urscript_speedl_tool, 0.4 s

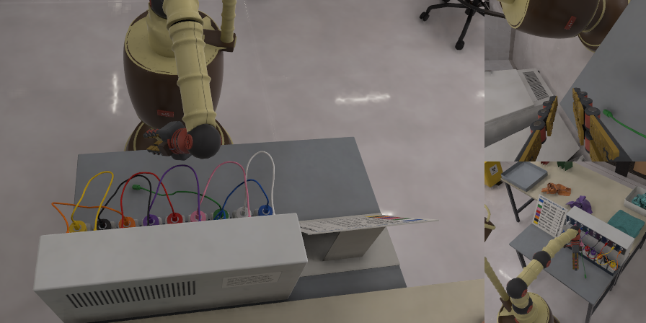R -172 1010 754, -53 69 49, 51 73 -46, 27. Base. Camera 1904, 7 82 57, 100 -8 0

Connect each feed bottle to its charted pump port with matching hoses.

speedl(in_tool([-0.059, 0.001, 0.052, -0.87, 0.88, 0.84]), a=5)
rq_move(203)
set_base([0.000, 0.000, 0.000])
